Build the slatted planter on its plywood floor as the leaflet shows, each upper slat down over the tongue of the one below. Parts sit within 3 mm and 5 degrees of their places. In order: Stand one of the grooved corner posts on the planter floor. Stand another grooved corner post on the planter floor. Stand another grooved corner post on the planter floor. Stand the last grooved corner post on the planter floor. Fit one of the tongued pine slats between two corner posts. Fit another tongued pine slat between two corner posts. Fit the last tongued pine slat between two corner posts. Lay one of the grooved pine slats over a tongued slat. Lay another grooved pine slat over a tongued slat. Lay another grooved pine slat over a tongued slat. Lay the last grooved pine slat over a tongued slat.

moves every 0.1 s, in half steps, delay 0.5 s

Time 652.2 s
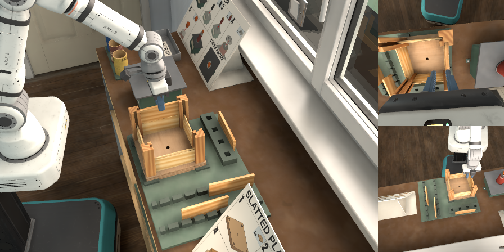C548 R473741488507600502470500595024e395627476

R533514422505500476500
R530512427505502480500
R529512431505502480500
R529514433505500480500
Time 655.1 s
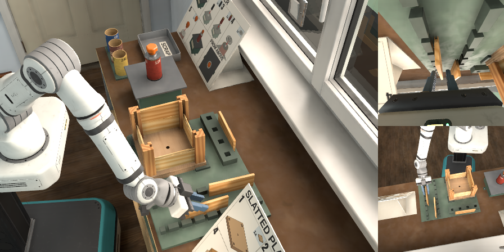C548 R506768415571567523469500595024e422652431

hold
R498500500
hold
hold
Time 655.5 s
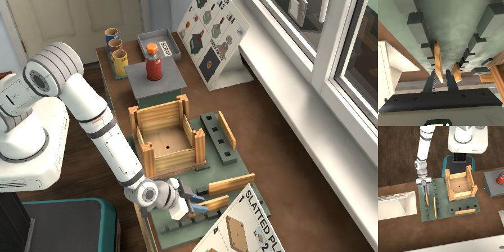C548 R506770415571567523469500595024e423653430

R500496500
R500472500
R500442500
R496416507
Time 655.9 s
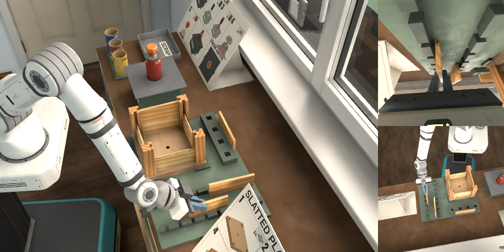C548 R506770415570567524468500595007e423653430

R490406517
R478408538
R465416560
R457426576
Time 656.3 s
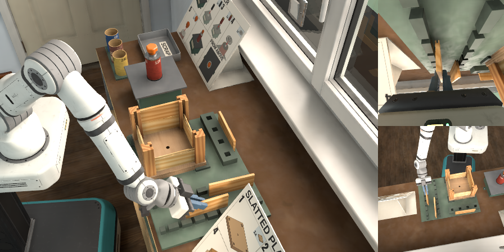C548 R506766415570567523468500595007e422652431

R452434582
R451442586502500500500
R449446586
R449448588500500500500
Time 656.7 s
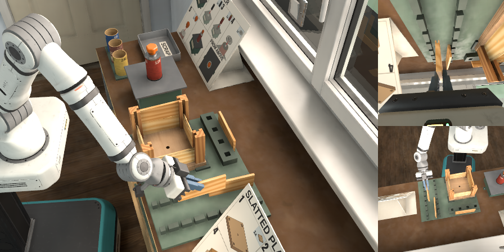C548 R502748421570567523469500595007e411640439

R450456584
R461476567
R474498543
R489510521
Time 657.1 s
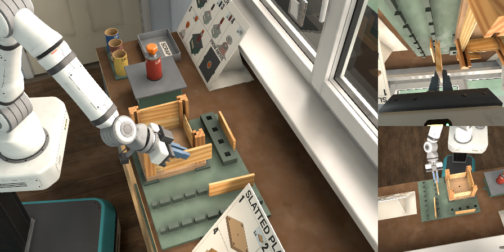C548 R492734438571567523469500595007e396629452

R498510507
R500508500
R500506498
R500504500
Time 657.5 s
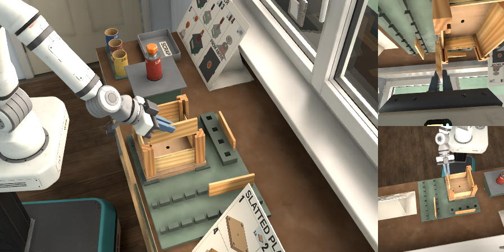C548 R483727454571567523469500595007e380623463

R500504500
hold
hold
hold
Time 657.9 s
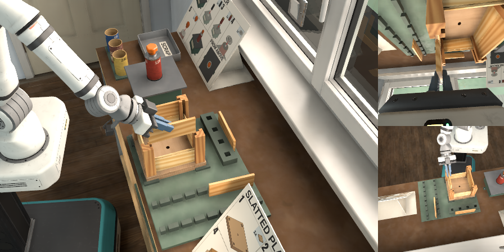C548 R482729456571567523469500595007e380623464

R502508501
R503518503
R502524501
R500522500
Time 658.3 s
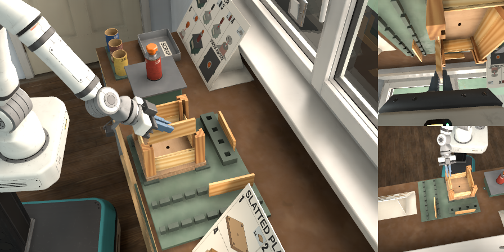C548 R482730456571567523469500595007e381623464

R500514500
hold
hold
hold
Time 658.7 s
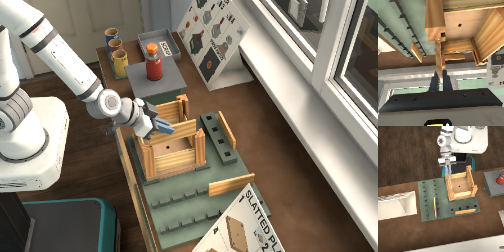C548 R483732456571567523469500595007e383623463

R500526500
R498552500
R500564500
R500556500
R499544502
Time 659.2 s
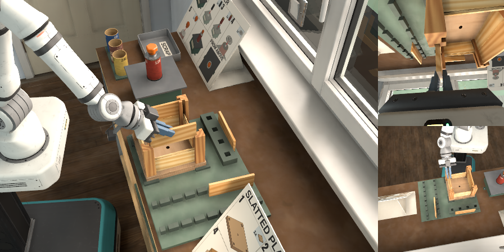C548 R483735456571567523469500595007e385624462

R499532502
R500518500
hold
hold
